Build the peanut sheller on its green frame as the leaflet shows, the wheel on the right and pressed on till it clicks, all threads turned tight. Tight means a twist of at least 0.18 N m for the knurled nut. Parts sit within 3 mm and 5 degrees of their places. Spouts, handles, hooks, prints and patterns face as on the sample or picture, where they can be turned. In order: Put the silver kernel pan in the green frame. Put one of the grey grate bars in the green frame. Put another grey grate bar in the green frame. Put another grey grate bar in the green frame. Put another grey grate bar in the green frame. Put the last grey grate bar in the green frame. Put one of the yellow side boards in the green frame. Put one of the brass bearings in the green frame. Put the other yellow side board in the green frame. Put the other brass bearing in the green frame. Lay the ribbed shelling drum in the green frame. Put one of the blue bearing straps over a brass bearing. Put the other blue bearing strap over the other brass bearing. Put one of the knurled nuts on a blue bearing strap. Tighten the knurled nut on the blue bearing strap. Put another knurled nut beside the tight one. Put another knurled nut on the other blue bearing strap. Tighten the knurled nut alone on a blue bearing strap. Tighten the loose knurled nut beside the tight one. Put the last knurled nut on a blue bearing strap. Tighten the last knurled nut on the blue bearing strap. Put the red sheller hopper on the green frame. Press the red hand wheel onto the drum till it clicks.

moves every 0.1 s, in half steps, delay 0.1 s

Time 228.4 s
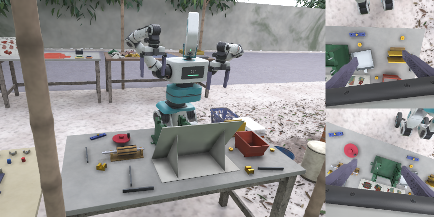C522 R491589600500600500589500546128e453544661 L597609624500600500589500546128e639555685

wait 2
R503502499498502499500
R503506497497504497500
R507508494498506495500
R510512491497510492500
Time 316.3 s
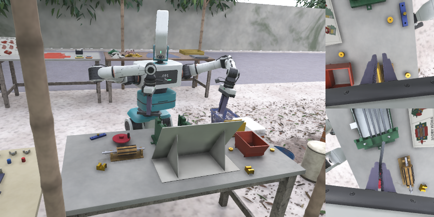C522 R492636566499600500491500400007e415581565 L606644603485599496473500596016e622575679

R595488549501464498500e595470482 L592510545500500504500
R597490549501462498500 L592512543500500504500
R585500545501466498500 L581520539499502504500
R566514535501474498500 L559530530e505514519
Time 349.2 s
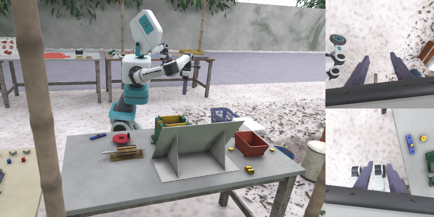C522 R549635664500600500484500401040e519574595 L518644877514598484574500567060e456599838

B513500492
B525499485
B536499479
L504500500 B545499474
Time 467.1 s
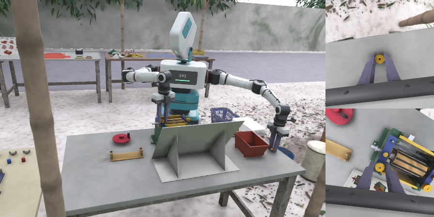C522 R509646558500600500581500559033e454593607 L680684558500600500530500405024e671606632

hold
R500500500500508500500
R500500500500548500500
R500500500498592499500e494490504
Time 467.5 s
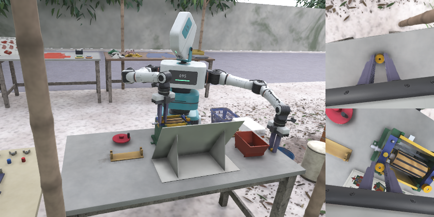C522 R509646558500600500585500553026e454593607 L680684558500600500530500405024e671606632

R500500500500612500500
R500500500500616500500
R500500500500616500500
R500500500500616500500
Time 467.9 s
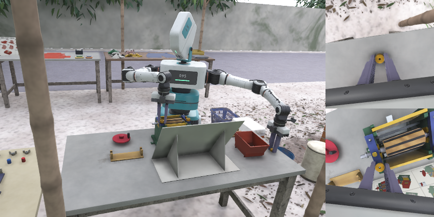C522 R509646558500600500596500472026e454591607 L680684558500600500530500405024e671605632

R500500500500616500500
R500500500500616500500
R502500501500614500500
R502500501500614500500
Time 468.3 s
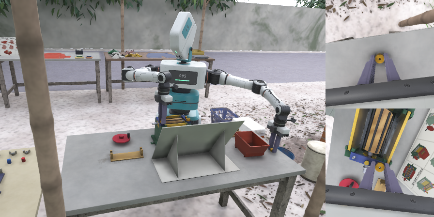C522 R509646558500600500538500408026e453591607 L680684558500600500530500405024e671605632

R502500501500616500500
R500500500500616500500
R500500500500616500500e502488501
R501500498500616500500
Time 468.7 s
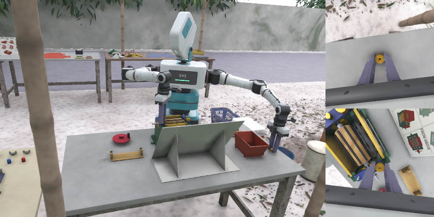C522 R509646558500600500453500412026e453590607 L680684558500600500530500405024e671605632

R501500498500616500500
R501500498500616500500
R501500498500616500500
R501500498500614500500
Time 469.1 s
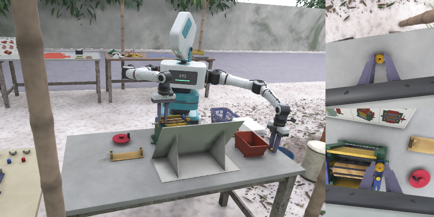C522 R509646558500600500402500482026e453588608 L680684558500600500530500405024e671606632

R501500498500614500500
R501500498500616500500
R501500498500616500500
R501500498500616500500
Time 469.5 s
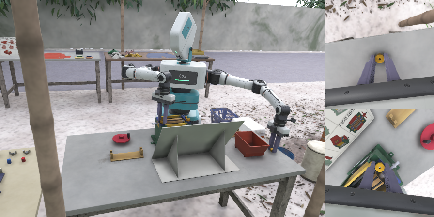C522 R509646558500600500423500564026e454587608 L680684558500600500530500405024e671606632

R500500500500616500500e501486503
R500500500500616500500
R500500500500616500500
R500500500500608500500
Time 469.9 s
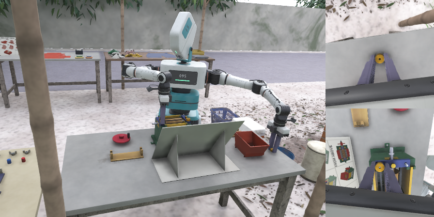C522 R509646558500600500502500600026e454584608 L680684558500600500530500405024e671606632

R500500500500566500500
R500500500500522500500
hold
hold
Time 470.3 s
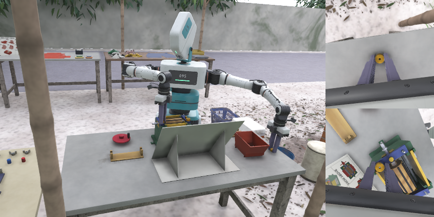C522 R509646558500600500542500591026e454583608 L680684558500600500530500405024e671606632

R500500500500500500510
R500500500500500500507
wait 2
R500496500500488500500
R500488500500466500500
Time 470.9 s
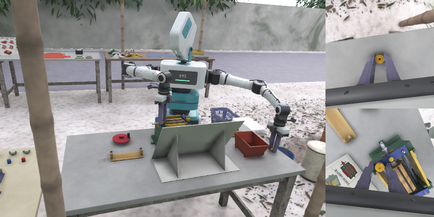C522 R509646558500600500542500591033e454583608 L680684558500600500530500405024e671606632

R500486500500438500500
R500492500500408500500
R500498500500390500500
R500500500500384500500
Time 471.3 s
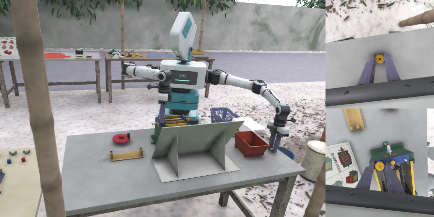C522 R509644558500600500496500600033e454584608 L680684558500600500530500405024e671606632

R500500500500382500500
R498500499500382500500
R500500500500384500500
R500500500500384500500
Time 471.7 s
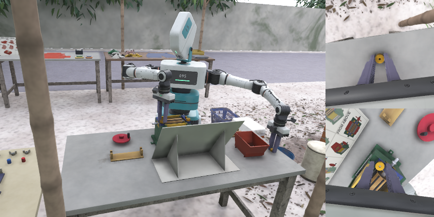C522 R509644558500600500419500559033e454586608 L680684558500600500530500405024e671606632

R500500500500384500500
R500500500500384500500
R500500500500384500500e497502501
R500500500500384500500
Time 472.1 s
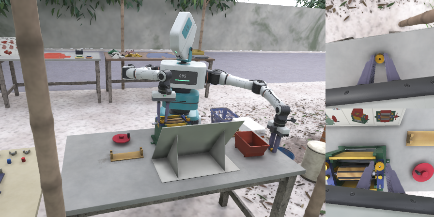C522 R509644558500600500403500474033e454588607 L680684558500600500530500405024e671606632

R500500500500382500500
R500500500500382500500
R500500500500384500500
R500500500500384500500
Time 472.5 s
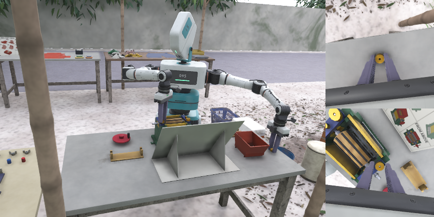C522 R509644558500600500460500408033e454589607 L680684558500600500530500405024e671605632

R500500500500384500500
R500500500500384500500
R500500500500384500500
R500500500502384501500
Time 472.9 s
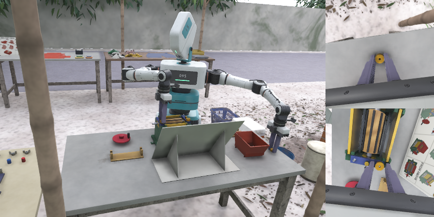C522 R509644558500600499546499411033e454590607 L680684558500600500530500405024e671605632

R500500500501382503500
R500500500500382500500
R500500500500384500500
R500502500500384500500
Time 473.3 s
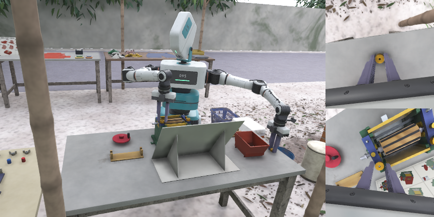C522 R509644558500600500598500481033e454591607 L680684558500600500530500405024e671605632

R500506500500398500500
R500514500500424500500
R500514500500454500468
hold
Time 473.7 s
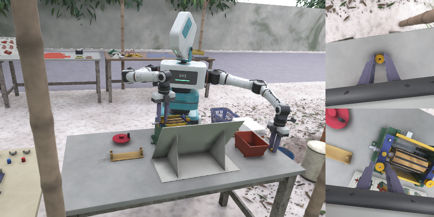C522 R509645558500600500584500554033e454593607 L680684558500600500530500405024e671605632

hold
R500500500500500500500
hold
hold
